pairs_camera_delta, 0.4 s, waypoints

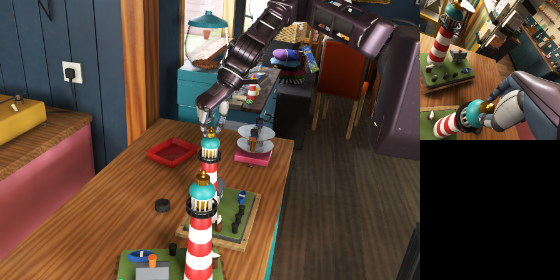R 4 -20 899, -5 89 45, -83 22 -52, 10, tips 12 24 104, 12 56 106, 6 38 54, -8 34 49, -18 34 44. Base. Camera 652, 5 -90 -44

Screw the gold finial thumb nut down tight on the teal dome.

position x=-1 y=+0 z=+1 rotation rx=-2.9 ry=+43.4 rz=+21.5 grip=-10 thumb thumb_x=+3 thumb_y=+14 thumb_z=-4 index index_x=+3 index_y=-16 index_z=-5 middle middle_x=+0 middle_y=+0 middle_z=-1 ring ring_x=+0 ring_y=+1 ring_z=-2 little little_x=+0 little_y=+1 little_z=-1 | base forward=+0 left=+0 turn_left=+0.0
